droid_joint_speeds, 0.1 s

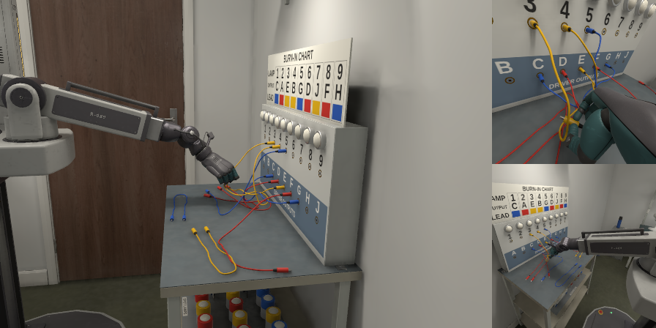R joints -4 74 26 -28 -35 86, 685 22 85, 37 32 -87, 60 -80 -4, 0, tips 17 37 105, 19 56 103, 7 32 69, -8 29 64, -17 31 57. Torso joints 700. Base. Camera 398 -1246 469, 26 94 -23, 97 -26 2

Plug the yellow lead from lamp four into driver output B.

[-0.55, 0.10, 0.220, -0.81, -1.09, 1.73, 1.00, 0.000, 0.000, 0.000, 0.000, 0.000, 0.000, 0.000, 0.000, 0.000, 0.000, 0.000, 0.000, 0.000, 0.000, 0.000, 0.000, 0.000, 0.000, 0.00]
